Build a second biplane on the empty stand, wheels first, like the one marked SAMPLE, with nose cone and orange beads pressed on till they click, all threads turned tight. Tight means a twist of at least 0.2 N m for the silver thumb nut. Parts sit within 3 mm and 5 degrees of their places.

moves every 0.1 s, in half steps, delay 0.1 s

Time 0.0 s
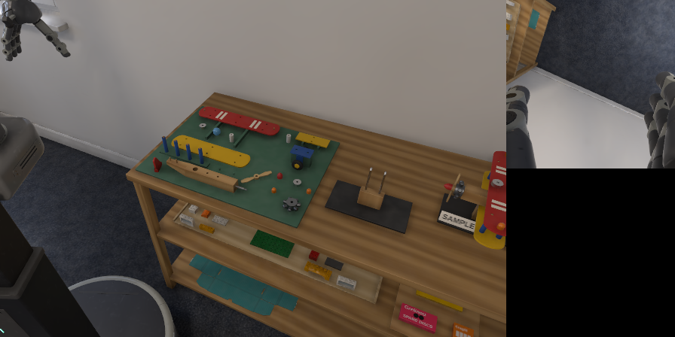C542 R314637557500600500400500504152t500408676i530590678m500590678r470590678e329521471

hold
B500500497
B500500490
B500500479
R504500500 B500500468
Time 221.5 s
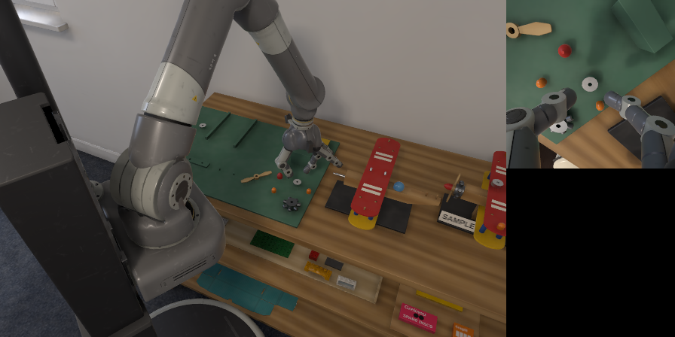C542 R533699471500600500595500532035t500470676i530624657m500528678r470625657e485550437

R500526500
R500530500
R500532500
R500528500
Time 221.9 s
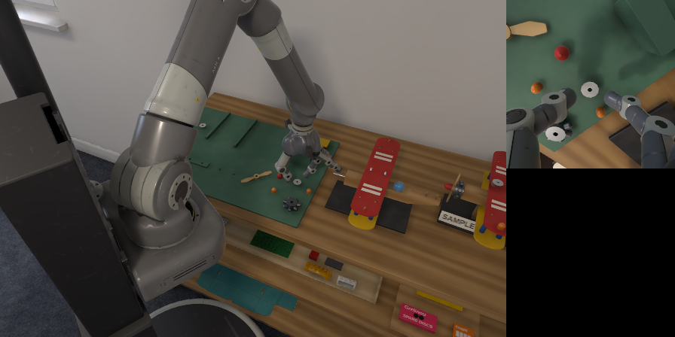C542 R533705471500600500595500532035t500470676i530624657m500528678r470625657e487553439

R500520500
R500512500
hold
R500502500
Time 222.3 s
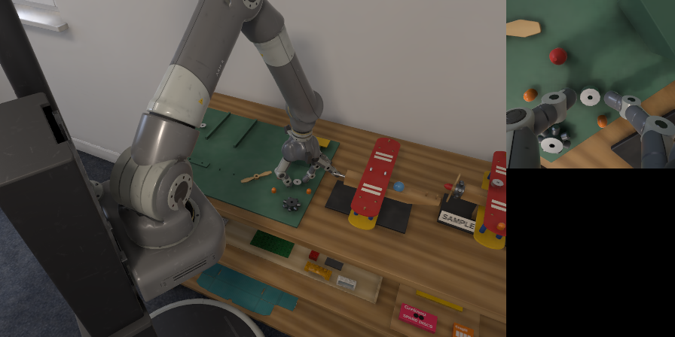C542 R533709471500600500595500532035t500470676i530624657m500528678r470625657e489557441

Rt500504500m500496500
Rt500508500m500493500
Rt500503499i500499501m500495498r500498501
Rt500506498i500494505m500490497r500495505
Rt500507498i500493506m500489497r500493506
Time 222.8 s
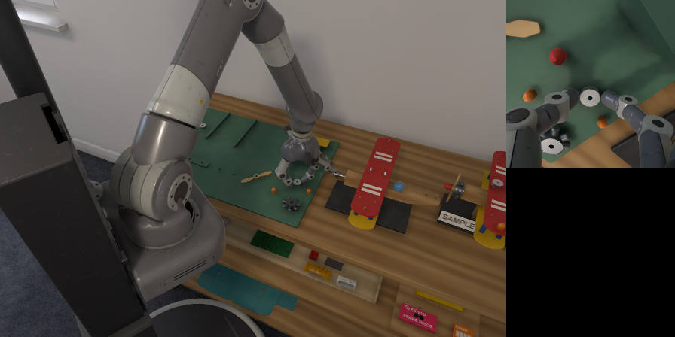C542 R533710471500600500595500532028t500473676i530624657m500524678r470625657e489557441

R502498500i500493506m500491498r500492506
R500494500i500492506r500492506
R500486500i500492506r500492506
R500478498i500492506m500492498r500492505
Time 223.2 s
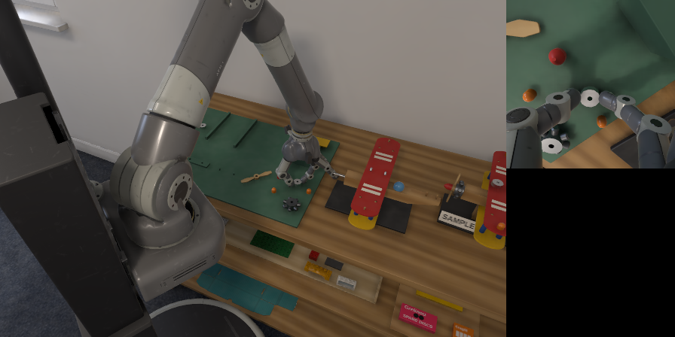C542 R533709471500600500595500532022t500475675i530617664m500521677r470615664e489556441

R500472498i500492505r500492505
R500470500i500492505r500492505
R500474500t500506498m500491497r500492505
R500482500i500494503r500492505
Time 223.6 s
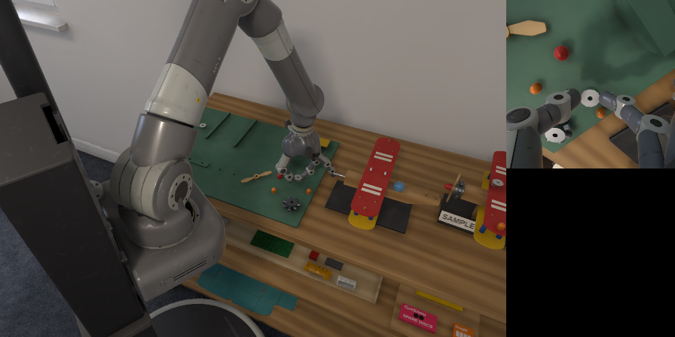C542 R533703471500600500595500532022t500475675i530606671m500521678r470606670e487553439

R500490500
R500496500i500495502r500496502
Ri500495502
hold
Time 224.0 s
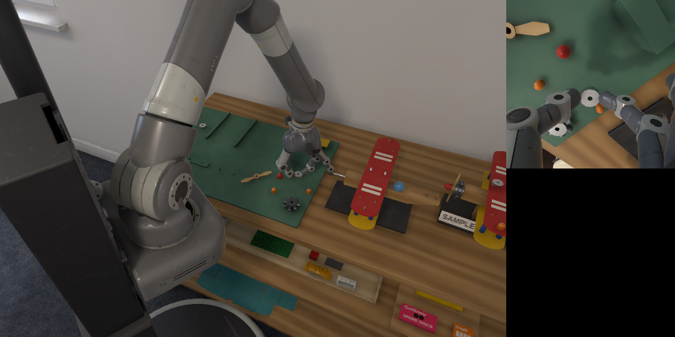C542 R533701470500600500595500532022t500475675i530599674m500521677r470598675e486551438

R500498500i500496502r500499500
R502488500
R506474498500498500500r500498500
R512454493
R523438489500498500500
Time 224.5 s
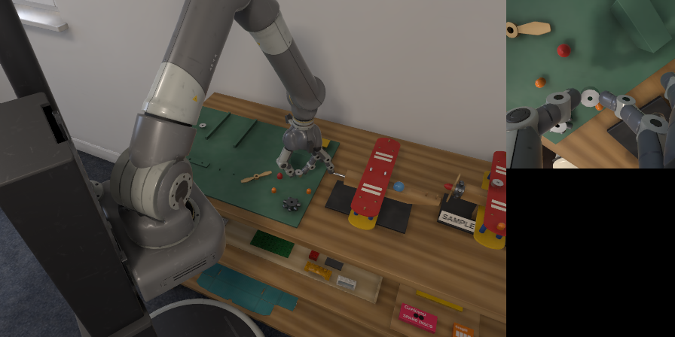C542 R534698470500600500595500532022t500475675i530595676m500521677r470596676e485549436

R537426484500496500500
R551422478500492500500
R563428473498492500500
R574438470498490500500e515490475
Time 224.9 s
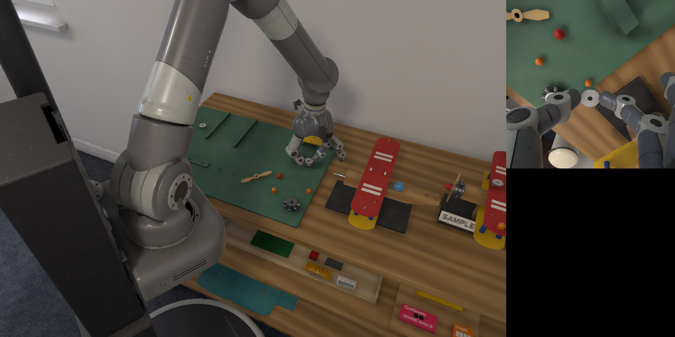C542 R540684468501600501594499535022t500475675i530595676m500521677r470595676e484542428

R580450468500490502500e525498481
R586458464500490502500
R590466462500488500500
R592474462500488498500
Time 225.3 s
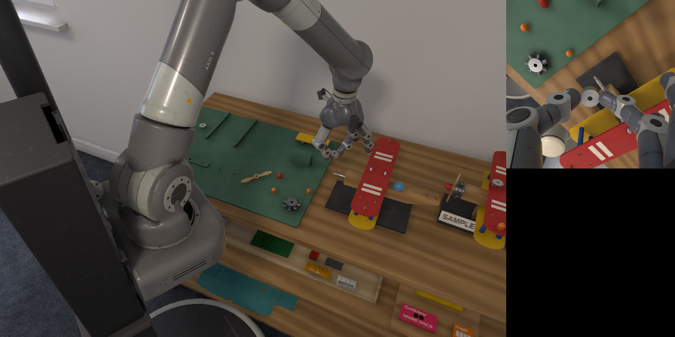C542 R556671461500600501591500542022t500476675i530595676m500521677r470595676e489541423

R592486460500488500500
R590494460500488500500
R582504466500490498500
R565510473500492498500
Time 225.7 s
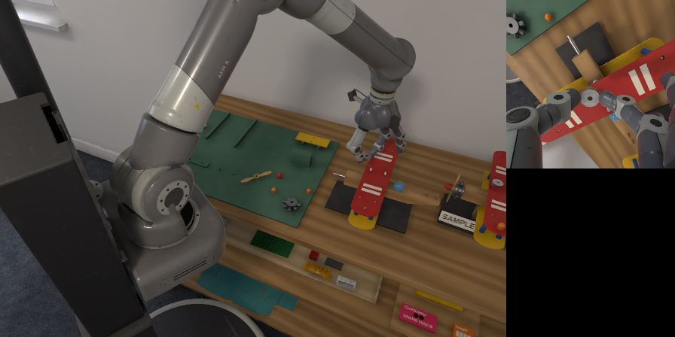C542 R577666452500600500586500550022t500476675i530595676m500521677r470595676e501546420

R545512482500494498500
R529510487
R512506495
R502502498500500500500
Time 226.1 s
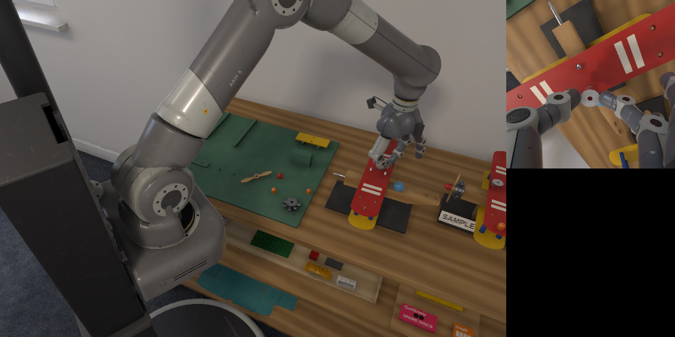C542 R590669446500600500583500555022t500476675i530595676m500521677r470595676e508551419

hold
hold
R500504500
R500510500
R500514500
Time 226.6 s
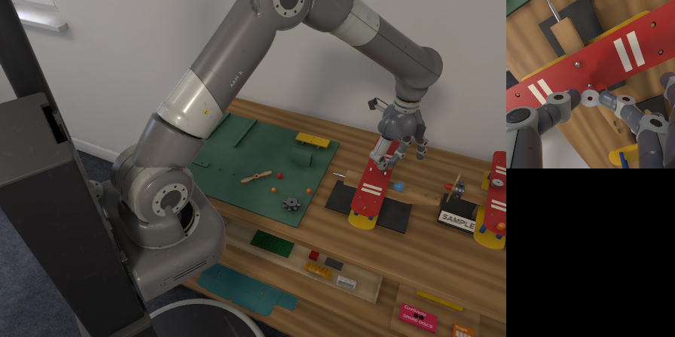C542 R591669446500600500583500556022t500476675i530595676m500521677r470595676e509551419

R498516500
R498516500
R500514500
R500510500
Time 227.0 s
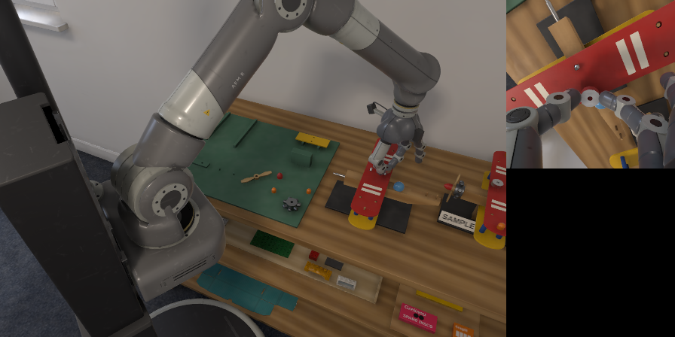C542 R591673446500600500583500556022t500476675i530595676m500521677r470595676e510553420

hold
hold
hold
R500502500t500507498m500488496r500499501
R500504500
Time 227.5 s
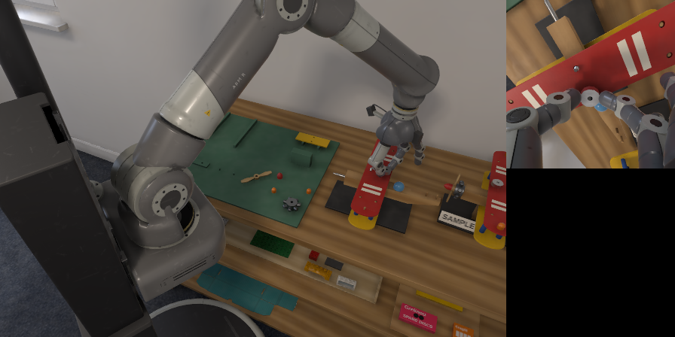C542 R591674446500600500583500555022t500476675i530595676m500521677r470595676e510553420

R500504500t500508498m500487495
R500504500
R500502500500508500500t500505499m500492497
R500500498500520500500t500504499m500494498r500501500
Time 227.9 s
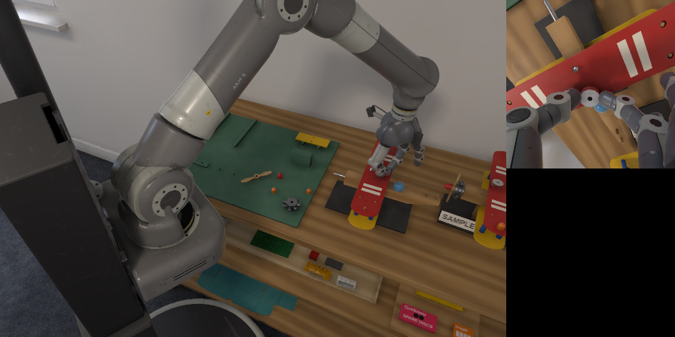C542 R591675446500600500583500555021t500476675i530595676m500520677r470594676e511554420

R500500498500552500500i500501499m500492498r500501499
R500502498500584500500t500506499m500491497
R500502500500596500500t500506498m500489496
R498500498500596500500t500507498i500499500m500488496e482516537
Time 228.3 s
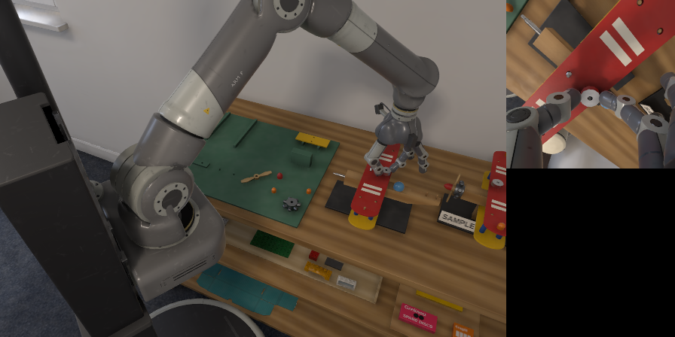C542 R591675446500600500598500519022t500475675i530595676m500521677r470595676e509555423

R498500498500596500500t500508498m500487496
R500502500500598500500t500507498m500487495r500499501
R500502500500598500500
R500500500500598500500
